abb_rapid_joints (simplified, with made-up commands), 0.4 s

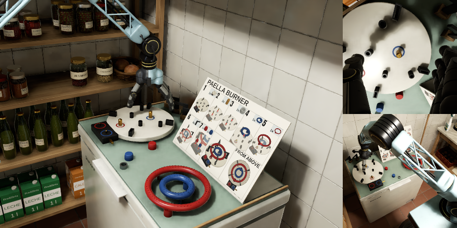R joints -35 57 -27 85 38 40 23, 817 255 966, 10 6 -99, 85 -53 6, 152, tips 0 -91 177, 30 90 178, 0 90 178, -30 91 178. Torso joints 651. Base. Camera 119 -906 1623, 51 73 -46, 83 -55 5
MoveAbsJ [-35.1,56.6,-26.9,85.0,37.8,40.5,23.5], v10, fine, tool0;
g_MoveTo 152.3;
Set_thumb [0.0,-91.0,176.5];
Set_index [30.3,90.4,178.2];
Set_middle [0.0,90.2,178.3];
Set_ring [-30.3,90.7,177.9];
Set_torso [651.3];
Set_base [0.0,0.0,0.0];

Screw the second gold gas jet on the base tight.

MoveAbsJ [-32.9,56.1,-23.3,84.2,32.6,40.3,7.6], v40, fine, tool0;
g_MoveTo 133.5;
Set_thumb [0.0,-78.4,176.4];
Set_index [30.3,76.5,178.5];
Set_middle [0.0,76.1,178.7];
Set_ring [-30.3,76.2,178.2];
